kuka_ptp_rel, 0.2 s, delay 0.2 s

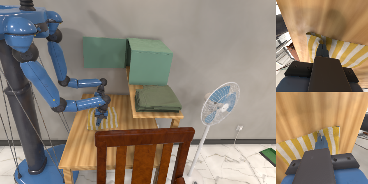R joints -27 13 77 5 -104 109, 413 -29 42, -25 -4 -97, -96 -14 25, 2. L joints 13 0 92 17 -108 86, 379 219 44, -21 -34 -92, 97 7 -25, 2. Torso joints 726. Base. Camera 528 -1119 932, 14 87 -47, 99 -10 10

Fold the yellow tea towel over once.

R: PTP_REL {A1 0.24, A2 0.73, A3 -2.00, A4 0.20, A5 1.00, A6 -0.35}
R: GRIP(0.3)
L: PTP_REL {A1 -0.04, A2 0.55, A3 -1.37, A4 -0.06, A5 0.78, A6 -0.20}
L: GRIP(1.4)
